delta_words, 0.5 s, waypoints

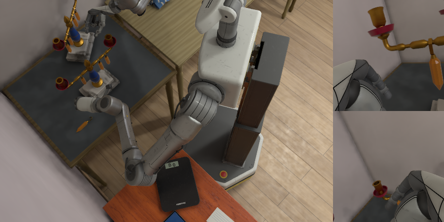R -434 1371 958, -39 59 -71, -88 0 48, 16, tips 15 28 134, 16 74 136, 7 47 80, -11 44 71. L -504 1571 696, -31 89 34, 95 31 5, 17, tips 15 -28 134, 16 -74 136, 7 -47 80, -11 -43 71. Base. Camera 1702, -6 92 38, 100 7 0

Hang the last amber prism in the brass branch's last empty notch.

R right 0t500500500i499500500m500500500r500500500 L left 17 down 35 near 40 tipnear 25 cw 21 tipright 1 close 1t500500500i500500500m500500500r500500500 B500500500
